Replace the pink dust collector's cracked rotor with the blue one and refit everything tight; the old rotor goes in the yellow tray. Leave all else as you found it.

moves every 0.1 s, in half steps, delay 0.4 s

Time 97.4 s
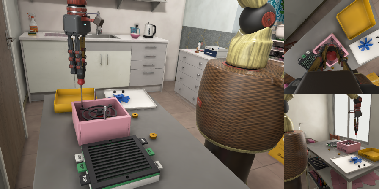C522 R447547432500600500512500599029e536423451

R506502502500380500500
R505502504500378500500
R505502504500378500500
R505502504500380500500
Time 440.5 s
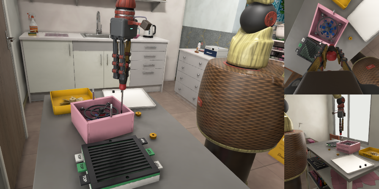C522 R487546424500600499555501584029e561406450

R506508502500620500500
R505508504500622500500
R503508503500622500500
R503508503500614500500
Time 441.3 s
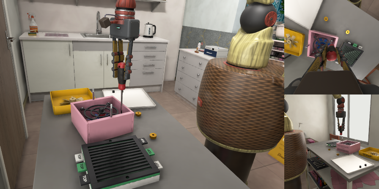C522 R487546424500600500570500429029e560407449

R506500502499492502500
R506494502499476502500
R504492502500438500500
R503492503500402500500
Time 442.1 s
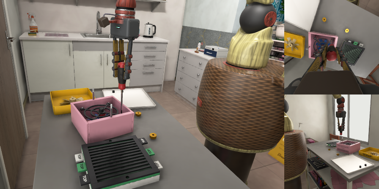C522 R487546424500600500578500438029e561406450

R503496503500382500500
R501498503500382500500
R503498503500384500500
R503496503500384500500
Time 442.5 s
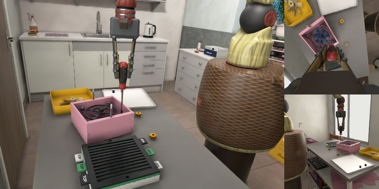C522 R487546424500600500598500520029e562406450

R503496503499382502500
R501496503499382502500
R503496503500384500500
R504496502500384500500
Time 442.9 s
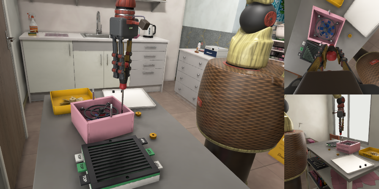C522 R487546424501600500547500588029e561406450

R502498501500382500500
R501498503499382502500
R501496503499384502500
R503496503499384502500
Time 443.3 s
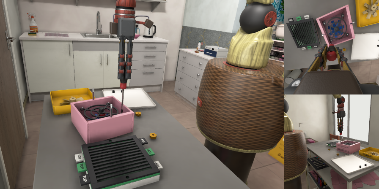C522 R487546425501600500462500592029e561406450

R503496503500382500500
R501498503500382500500
R502496501500382500500
R502498501499392502500
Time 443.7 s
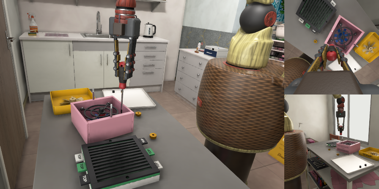C522 R487546424500600500404500529029e561406450

R502504501499432502500
R503510503
R503508503
hold
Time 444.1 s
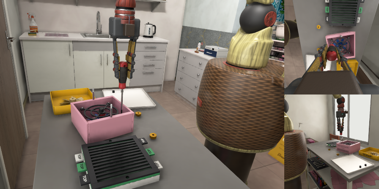C522 R487546424500600500417500445029e561406450

R503508503502500501500
hold
hold
R503508503502550501500
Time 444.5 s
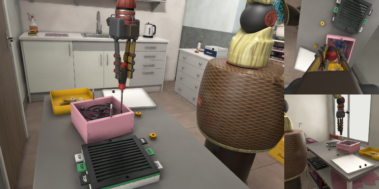C522 R487546424500600500429500429029e561407449

R505508504502600501500
R504508506502620501500
R504508506500622500500
R504508506502622501500
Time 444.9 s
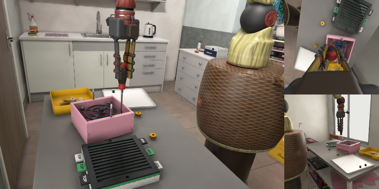C522 R487546424500600500427500432029e560407449

R503508503502622501500
R503508503502622501500
R505508504502622501500
R505508504502622501500
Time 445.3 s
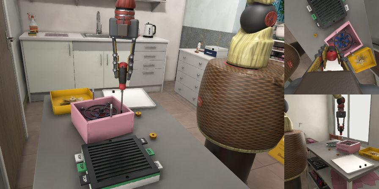C522 R487546424501600499401501513029e560407450

R505508504502622501500
R505508504503622499500
R505508504501622498500
R505508504500622500500
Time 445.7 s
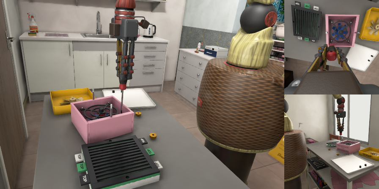C522 R487546424500600500448501586029e560407449

R505508504502622501500
R505508504503620499500
R505508504501620498500
R505508504500622500500
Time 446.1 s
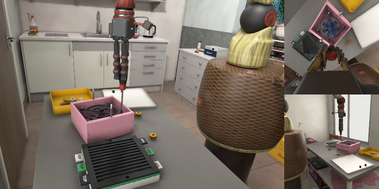C522 R487546424501600499535500594029e560407449

R505508504500622500500
R506508502500622500500
R506508502500622500500
R503510503501622498500
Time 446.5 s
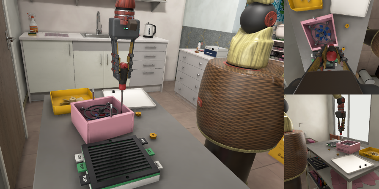C522 R486546424500600499595500532029e560407449

R503510503500614500500
R505510504500572500500
R505508504500528500500
hold
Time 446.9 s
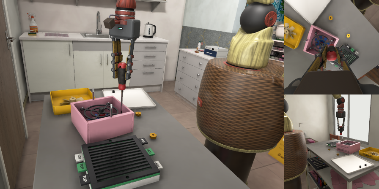C522 R487546424500600500584500445029e561407449

hold
R506500502502490501500
R506492502502474501500
R505492504500440500500
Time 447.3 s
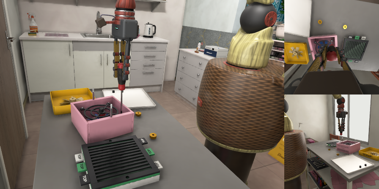C522 R486547424500600500553500415029e560407449

R505492504500404500500
R503494503500386500500
R504496502500382500500
R504498502499384502500
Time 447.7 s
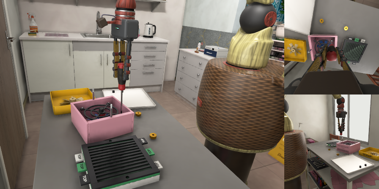C522 R487546424500600500565500424029e561406449

R502496501499384502500
R503496503500382500500
R503496503500382500500
R503498503500384500500
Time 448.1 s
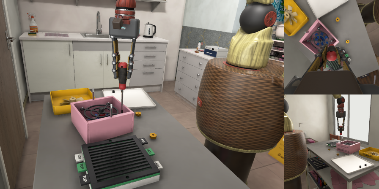C522 R487546424500600500600500498029e561406450

R503498503500384500500
R501496503500382500500
R501496503500382500500
R501498503500384500500
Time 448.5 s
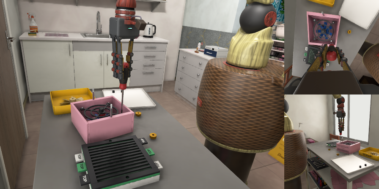C522 R487546424500600500565500576029e561406450

R504498502499384502500
R504496502499382502500
R501496503500382500500
R501498503500384500500
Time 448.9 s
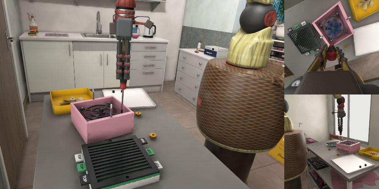C522 R487546424501600500483500598029e561406450

R501498503500384500500
R503496503499382502500
R501496503499382502500
R502496501499384502500
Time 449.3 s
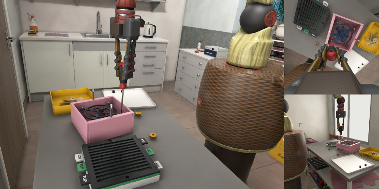C522 R487546424501600501413500549029e561406449

R502498501500392500500
R504504502500432500500
R503510503500474500500
R503508503
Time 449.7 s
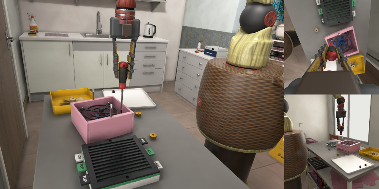C522 R487546425500600500407500464029e561406450

hold
hold
R503508503500552500500
R503508503500602500500
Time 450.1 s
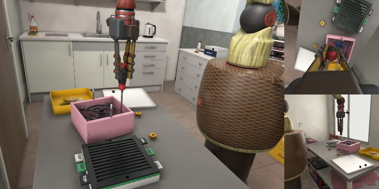C522 R487547424500600500430500429029e561407449

R503508503500620500500
R503508503502620501500
R505508504502620501500
R505508504502622501500
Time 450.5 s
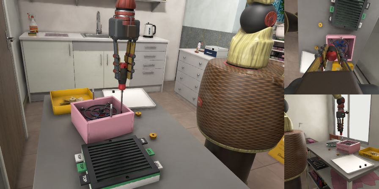C522 R487547424500600500414500449029e560407449

R504508506500622500500
R504508506500622500500
R505508504502622501500
R505508504503622499500
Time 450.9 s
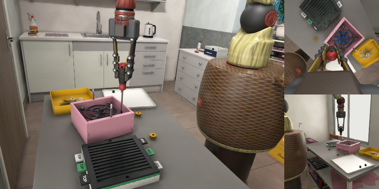C522 R487547424500600500406500534029e560407449

R505508504503622499500
R505508504502622501500
R505508504502622501500
R505508504500622500500
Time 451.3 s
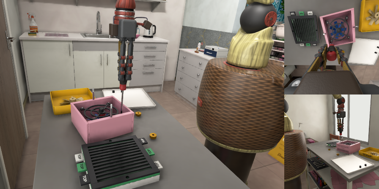C522 R487547424500600499469501595029e560407449

R505508504501622498500
R505508504501620498500
R505508504503620499500
R505508504502622501500
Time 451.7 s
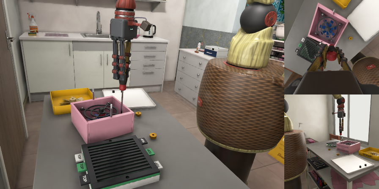C522 R487547424500600499555500583029e560407449

R505508504500622500500
R505508504500622500500
R505508504501622498500
R503508503501614498500
